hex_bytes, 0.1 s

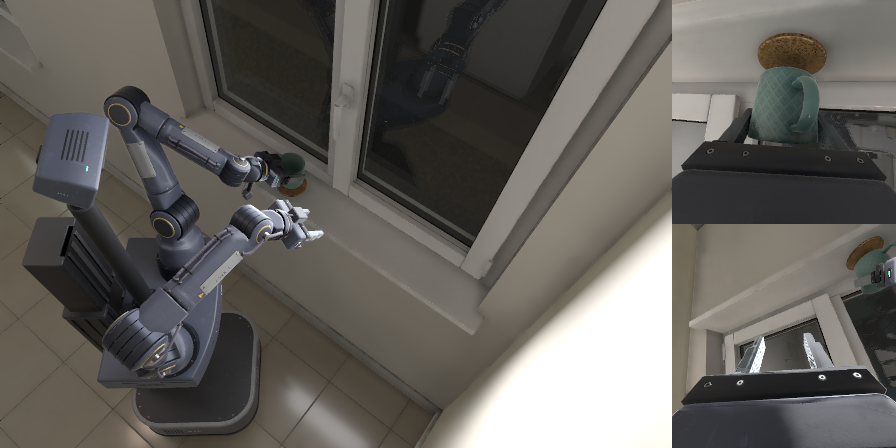R -15 1050 663, 54 70 47, -54 -15 83, 56. L -79 1208 963, 66 55 51, -62 1 78, 85. Camera 2298, 4 84 53, 100 -5 0

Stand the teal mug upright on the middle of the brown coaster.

8008008008008008007D18227FE821800800800488
